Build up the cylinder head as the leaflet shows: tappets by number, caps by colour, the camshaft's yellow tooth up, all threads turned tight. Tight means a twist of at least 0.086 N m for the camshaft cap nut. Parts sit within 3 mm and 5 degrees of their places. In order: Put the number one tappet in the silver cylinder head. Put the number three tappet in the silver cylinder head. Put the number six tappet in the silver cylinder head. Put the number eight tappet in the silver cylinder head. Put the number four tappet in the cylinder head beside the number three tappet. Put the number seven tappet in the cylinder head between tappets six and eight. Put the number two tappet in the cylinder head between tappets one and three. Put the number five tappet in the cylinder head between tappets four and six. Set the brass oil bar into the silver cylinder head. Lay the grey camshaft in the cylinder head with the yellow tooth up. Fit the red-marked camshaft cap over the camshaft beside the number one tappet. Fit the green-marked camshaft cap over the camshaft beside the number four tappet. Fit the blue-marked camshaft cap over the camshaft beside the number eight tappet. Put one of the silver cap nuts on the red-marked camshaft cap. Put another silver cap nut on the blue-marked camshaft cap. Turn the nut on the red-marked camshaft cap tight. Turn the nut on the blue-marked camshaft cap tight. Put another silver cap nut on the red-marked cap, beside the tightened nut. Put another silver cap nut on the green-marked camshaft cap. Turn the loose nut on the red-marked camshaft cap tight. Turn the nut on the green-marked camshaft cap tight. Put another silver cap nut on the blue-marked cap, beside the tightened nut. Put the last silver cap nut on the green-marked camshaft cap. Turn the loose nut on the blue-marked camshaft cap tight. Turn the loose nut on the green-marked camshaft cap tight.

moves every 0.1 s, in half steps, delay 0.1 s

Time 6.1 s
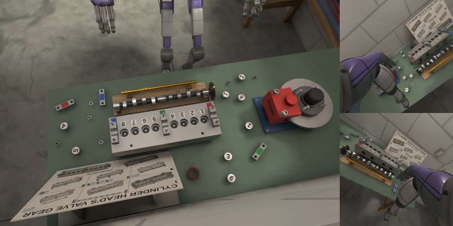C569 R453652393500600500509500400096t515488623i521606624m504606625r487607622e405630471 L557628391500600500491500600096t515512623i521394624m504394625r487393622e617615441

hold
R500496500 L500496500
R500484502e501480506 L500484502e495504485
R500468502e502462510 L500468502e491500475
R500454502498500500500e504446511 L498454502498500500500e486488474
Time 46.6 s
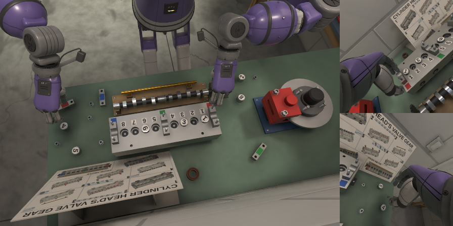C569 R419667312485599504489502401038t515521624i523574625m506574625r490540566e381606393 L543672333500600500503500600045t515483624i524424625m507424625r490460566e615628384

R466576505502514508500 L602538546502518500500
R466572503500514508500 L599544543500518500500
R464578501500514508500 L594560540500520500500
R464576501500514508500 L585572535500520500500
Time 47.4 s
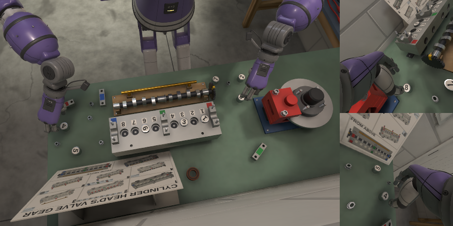C569 R404697313477597507470500405043t515518624i523576625m507576625r490540566e381619388 L577695348499600500530500595045t515483624i524424625m507424625r490460566e629627429

hold
L498500500
L498500500
hold
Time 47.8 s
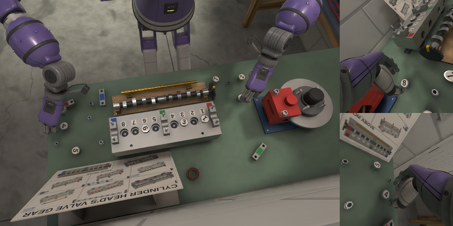C569 R403700314476597508468500405043t515518624i523576625m507576625r490540566e381621388 L579700348499600500533500595045t515483624i524424625m507424625r490460566e629628429

R500518498 L500516498
R500544498 L500542498
R498558498 L500556498
R498550498 L500548498
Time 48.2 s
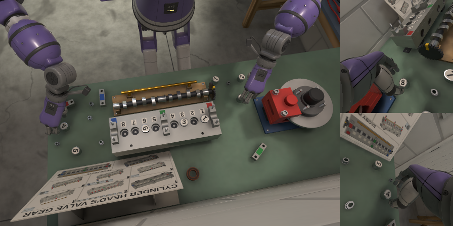C569 R403704313476597508468500405043t515518624i523576625m507576625r490540566e381624387 L579704348499600500532500595045t515483624i524424625m507424625r490460566e629630428

R498536500 L500536500
R500524500 L500522500
R500512500 L500512500
L500504500
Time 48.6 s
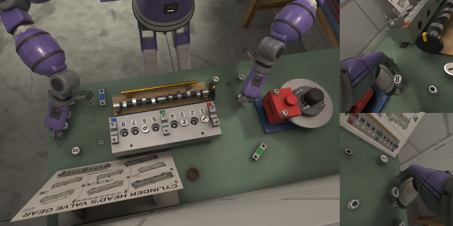C569 R403712313476597508468500405043t515518624i523576625m507576625r490540566e382630387 L578712348499600500533500595045t515483624i524424625m507424625r490460566e628632425

hold
Lt500499500i500501500m500501500
Rt500506500i500495500m500495500 Lt500493500i500506500m500506500
Rt500511500i500489500m500489500 Lt500488500i500512500m500512500
Rt500511500i500489500m500489500 Lt500489500i500512500m500512500
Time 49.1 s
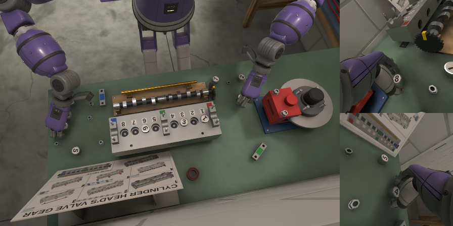C569 R403713313476597508468500405041t515519624i523575625m506575625r490540566e382631387 L578712348499600500533500595041t515481624i524425625m507425625r490460566e628633425

Rt500501500i501500500m500499500 Lt500499500i500501500m500501500
Rt501507498i500498499m500498499r500500498 Lt501493498i499502499m499502498r500500498
Rt501515495i499494498m499495497r500500497 Lt501485496i499505498m499505497r500500497
Rt502519495i499491498m499492497r500500497 Lt502481494i499509497m499509496r500500497
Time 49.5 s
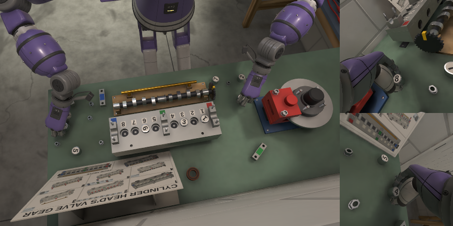C569 R403713313476597508468500405026t515527624i524568625m507568625r490540566e382631387 L578712348499600500532500595026t515474624i524433625m506433625r490460566e628633425

Rm499492497r500500497 Lt501484495m500508497r500500497
Rt501517495i499490497m500490497r500500497 Lt501482495i499511497m500510497r500500497
Rt501517495i498489497r500500497 Lr500500497
Rr500500497 Lr500500497
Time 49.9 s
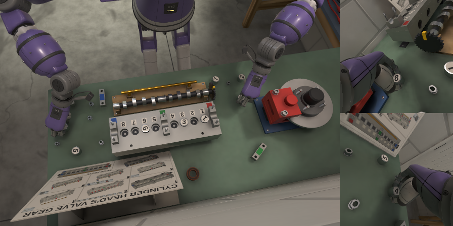C569 R403713313476597508468500405023t515530623i524567625m506567625r490540562e382631387 L579712348499600500532500595023t515471624i524434625m506434624r490459561e628633425

Rr500501497 Lr500499497
hold
L498480498500498498500
Rr500501498 L496450499r500499498
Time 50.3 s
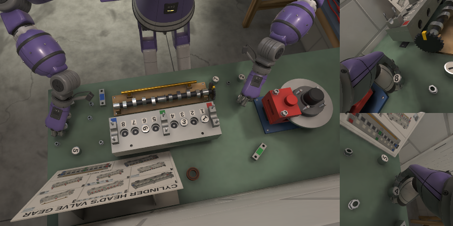C569 R403713313476597508468500405023t515529624i523567625m506566625r490541558e382631387 L578713348499600500532500595023t515472624i524434625m506434625r490459558e628633425

L484424493500494500500
L464410485500490500500
L445412479500488500500e500490459
L431416472500490500500
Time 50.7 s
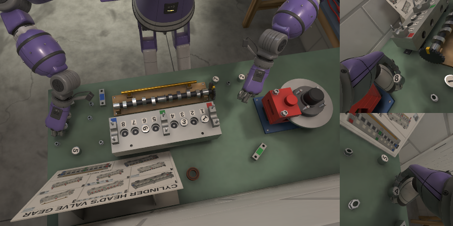C569 R403713313476597508468500405023t515529624i523567625m506566625r490542556e382631387 L575699347500600500528500596023t515472624i524434625m506434625r490458556e629630426

L424430469500490500500
L415438467500490500500
L411444465500488500500
L408448462500488500500
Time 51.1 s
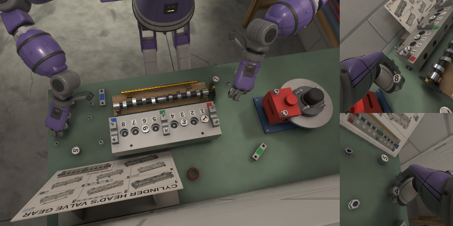C569 R403713313476597508468500405023t515529624i523567625m506566625r490542556e382631387 L560684341500600500521500598023t515472624i524435625m506434625r490458556e626630409

L406456462500488500500e444494377
L404460463500490500500e432488381
L402464461500490500500e419486386
R500502500t500518495r499501500 L400468462500490500500e411488394
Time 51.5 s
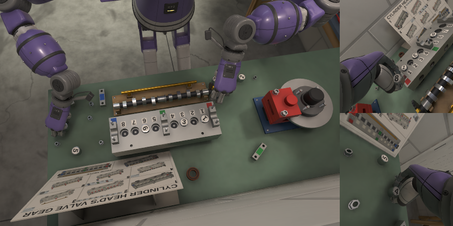C569 R403713313476597508468500405023t515529624i523567625m506566625r490542556e382631387 L540674333500600500513500599023t515472624i524435625m506434625r490458556e615629384

L400470460500490500500e404488403
L398474460500488500500e399488415
L398478460498488500500e395486426
L395482458498490500500e391486437
